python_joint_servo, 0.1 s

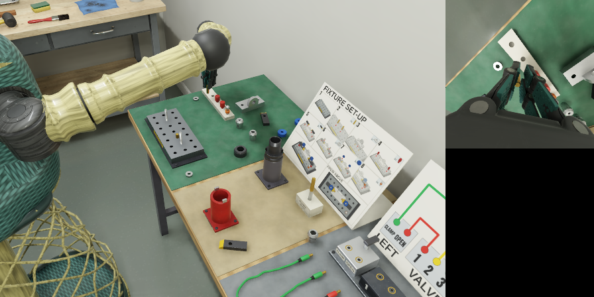R joints 101 21 61 76 107 69 -143, 886 -66 944, 0 0 -100, 20 -98 0, 11. Torso joints 708. Camera -216 -1115 1894, 57 50 -66, 66 -75 0
arm.servo_j([1.771, 0.374, 1.063, 1.326, 1.872, 1.207, -2.496])
arm.gripper.move(0.011)
torso.move(0.708)

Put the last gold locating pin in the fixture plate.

arm.servo_j([1.822, 0.429, 1.024, 1.476, 1.872, 1.175, -2.127])
arm.gripper.move(0.000)
